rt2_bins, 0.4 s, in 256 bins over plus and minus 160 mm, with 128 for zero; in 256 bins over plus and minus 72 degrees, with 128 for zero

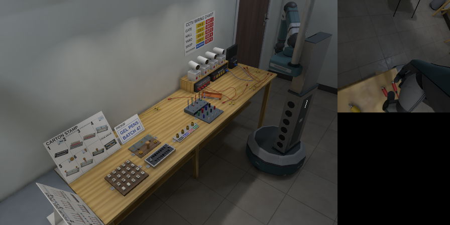R 352 -233 72, 47 37 -80, -64 -48 -60, 15, tips 17 26 106, 17 69 108, 6 44 74. Base. Camera -896 1890 1243, 67 -45 -59, -60 -80 -6

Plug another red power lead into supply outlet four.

0 132 132 128 142 172 95 213 128 128 128 128 128 128 128 128 128 128 128 128
